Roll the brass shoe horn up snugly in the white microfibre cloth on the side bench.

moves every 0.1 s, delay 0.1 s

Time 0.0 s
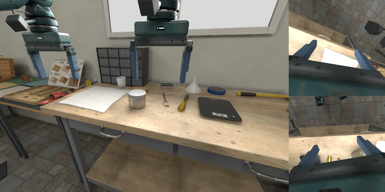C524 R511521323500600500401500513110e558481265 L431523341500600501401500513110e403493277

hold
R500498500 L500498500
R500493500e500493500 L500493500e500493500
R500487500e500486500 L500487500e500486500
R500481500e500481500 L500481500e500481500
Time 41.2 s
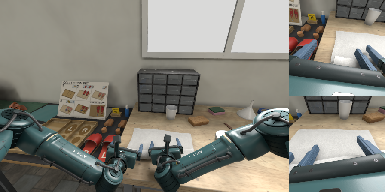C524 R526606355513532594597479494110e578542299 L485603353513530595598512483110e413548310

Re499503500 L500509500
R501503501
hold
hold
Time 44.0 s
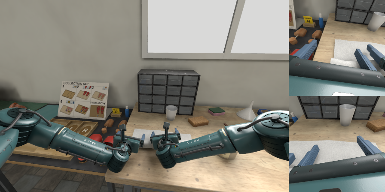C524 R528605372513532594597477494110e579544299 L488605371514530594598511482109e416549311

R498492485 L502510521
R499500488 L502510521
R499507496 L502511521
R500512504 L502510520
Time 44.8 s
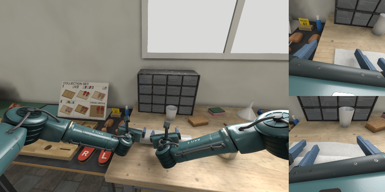C524 R528604372513530594597479493109e579544299 L489604385513531594598512482110e421549312

R504509522 L499493489
R503509523 L498500491
R503508523e496515500 L499507498
R502507521500499498500 L501511504
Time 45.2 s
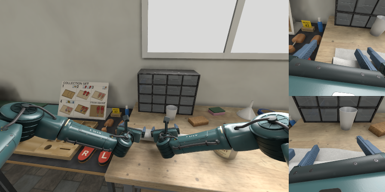C524 R530605382513531594597478494109e577545299 L489602380513531594598513482110e419545312

R502506513 L501509504
R501504506
R501503502
hold
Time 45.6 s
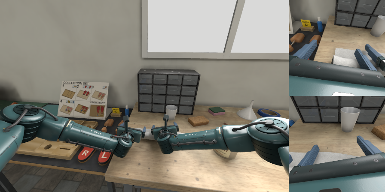C524 R530606386512531594597478495110e577548299 L489602382513530594598512483110e420547312

R501502502 L500507501
R501499504 L501508506
R501495504 L501510512
R500490494 L501511515
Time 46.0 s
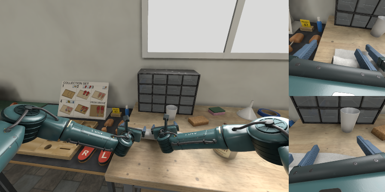C524 R530605387513531594597477494110e577548299 L489603384514530594598511482110e421547313

R498488483 L501511516
R497492480 L501512516
R498499482 L501512517
R499506491 L501512517
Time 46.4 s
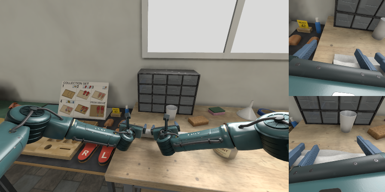C524 R529601379513531594597477494110e580545299 L490604391514531594598510482110e423548314

R500512501 L501511516
R501513510 L500504514
R501512516 L499496510
R502512520 L498491501
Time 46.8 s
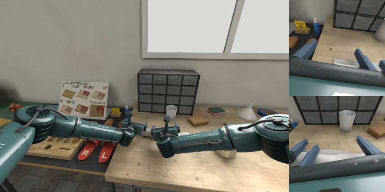C524 R529602381513530595597479493109e580546299 L491604396514532594598511482110e425549314

R503512522 L498488492e495488499
R503511521 L497492487e493490498
R503511521 L498499488e496496499
R504511522 L499509495
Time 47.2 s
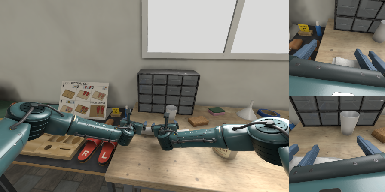C524 R531604391512531594598479494109e576549300 L490601391513531594598513482110e423545314

R504510521 L500512503
R503509514 L501510504
hold
hold
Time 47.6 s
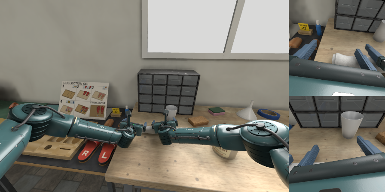C524 R531605396512532594598479495110e574551300 L490602392513530595598512483110e424547314

hold
R502501506 L501510509
R502495507 L502511517
R500491499 L502512521
R498488489 L502512522
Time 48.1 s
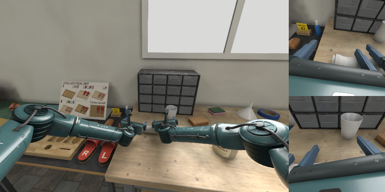C524 R532604397513532594597478494110e573550300 L491602395514530594598511482110e425548314

R499493486e507488499 L501513522
R499501488 L501514522
R499508496 L501514522
R500513503 L501512520
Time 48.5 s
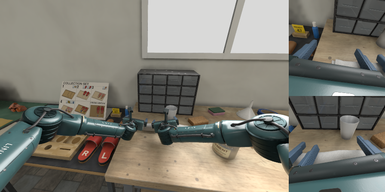C524 R531601392513531594597477494110e576547300 L492604404514531594598510482110e430550315

R500513509 L499504512
R500511511 L498495504
R501511513 L498489496
R501511514 L498486491
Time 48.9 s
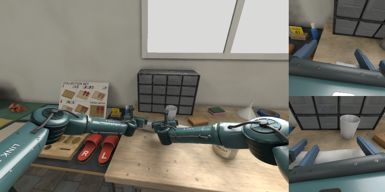C524 R531603395513530595597478493109e574549300 L492603409513531594598512482110e433551316

R501510514 L498485489
R501510514 L499486490
R501510515 L499488491
R501510515 L499490492
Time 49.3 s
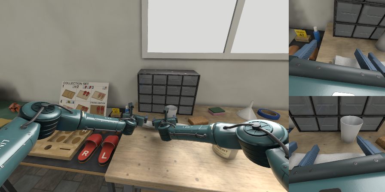C524 R532604401513531594597479494109e571551300 L492597404513531594598513482110e429545315

R501509515 L499493495
R501509513 L499496498
R501508508 L500499501
R500507504500500498500 L501500501e502495500
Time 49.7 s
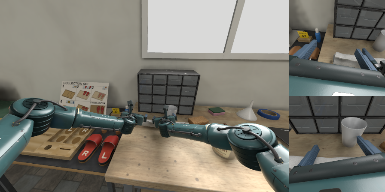C524 R533605407513531594597478494109e566555301 L491593401513531594598513483110e427543314

R500507502 L501501501
hold
hold
hold
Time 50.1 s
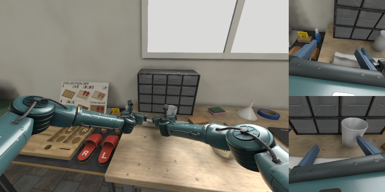C524 R533605408512531594598479494109e566555301 L492593401513531594598513482110e427541314

L500502502
L499503502
hold
hold
hold
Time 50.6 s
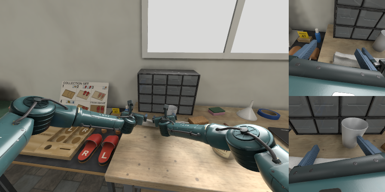C524 R533605408512531594598479494109e566555301 L491593401513531594598513482110e427542314

R500506496
R499506491
R499505488
R498505486
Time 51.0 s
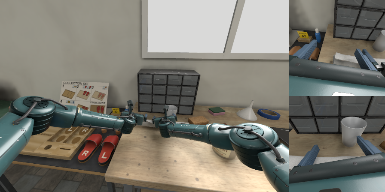C524 R533604405512531594598479494109e568554301 L491593401513531594598513482110e427542314

R498505485e505493500
R498505485499500497500
R499506490
hold
